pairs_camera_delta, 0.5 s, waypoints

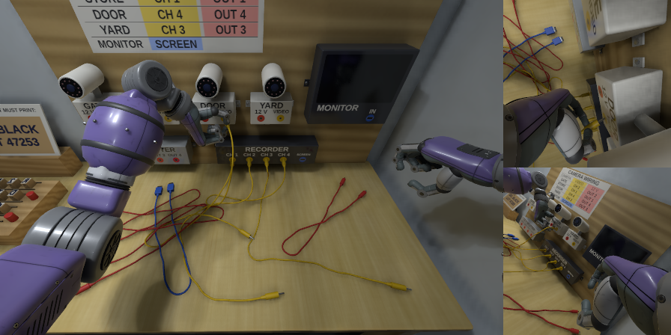R 309 19 432, -18 43 89, -40 -85 34, 13, tips 17 27 107, 17 66 108, 6 44 74, -10 40 66. L -57 -107 561, 88 -9 47, 26 -74 -62, 1, tips 18 -34 107, 19 -54 109, 7 -45 63, -10 -43 56. Base. Head 0 43. Camera 515, 0 -74 -68

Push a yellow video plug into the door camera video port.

R: grip=+1 thumb thumb_x=+0 thumb_y=+0 thumb_z=+0 index index_x=+0 index_y=+0 index_z=+0 middle middle_x=+0 middle_y=+0 middle_z=+0 ring ring_x=+0 ring_y=+0 ring_z=+0 | L: position x=+0 y=-3 z=+2 grip=-1 thumb thumb_x=+1 thumb_y=-7 thumb_z=-4 index index_x=+2 index_y=+9 index_z=-6 middle middle_x=+0 middle_y=+0 middle_z=+1 ring ring_x=+0 ring_y=+0 ring_z=+0 | base forward=+0 left=+0 turn_left=+0.0
